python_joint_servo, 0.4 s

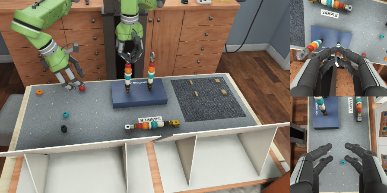R joints 17 17 76 5 72 -131 35, 585 -245 180, 0 43 -90, 100 0 0, 30, tips 18 -23 147, 18 23 147, -18 23 146, -18 -23 147. L joints -28 19 64 36 75 -165 -156, 535 -46 237, 0 0 -100, 18 -98 0, 0, tips 18 5 146, 18 -8 146, -18 -13 147, -18 7 147. Torso joints 813. Base. Camera 1249 -132 757, -69 16 -71, 16 99 6
right.servo_j([0.297, 0.305, 1.320, 0.083, 1.264, -2.285, 0.616])
right.gripper.move(0.030)
right.move_thumb(0.018, -0.023, 0.147)
right.move_index(0.018, 0.023, 0.147)
right.move_middle(-0.018, 0.023, 0.146)
right.move_ring(-0.018, -0.023, 0.147)
left.servo_j([-0.494, 0.332, 1.116, 0.624, 1.313, -2.883, -2.726])
left.gripper.move(0.000)
left.move_thumb(0.018, 0.005, 0.146)
left.move_index(0.018, -0.008, 0.146)
left.move_middle(-0.018, -0.013, 0.147)
left.move_ring(-0.018, 0.007, 0.147)
torso.move(0.813)
base.move(0.000, 0.000, 0.000)

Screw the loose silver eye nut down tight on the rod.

right.move_middle(-0.018, 0.023, 0.147)
right.move_ring(-0.018, -0.024, 0.147)
left.gripper.move(0.029)
left.move_thumb(0.018, 0.022, 0.146)
left.move_index(0.018, -0.023, 0.147)
left.move_middle(-0.018, -0.022, 0.147)
left.move_ring(-0.018, 0.023, 0.147)
